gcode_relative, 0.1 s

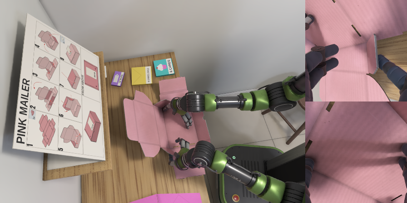R 581 -180 836, 4 8 -100, -85 52 1, 126, tips 0 -76 145, 12 75 146, -12 74 146. L 580 0 891, 29 -52 -80, 47 81 -36, 55, tips 0 37 146, 12 -34 146, -12 -35 146. Base. Camera 603 267 1966, 9 -42 -90, -99 -10 -5

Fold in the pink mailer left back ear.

T1 M100 (index) 0.0 -1.6 0.8
T2 G91 G1 X1.6 Y-7.7 Z2.6 A-1.4 B1.9 C3.1 S54.0
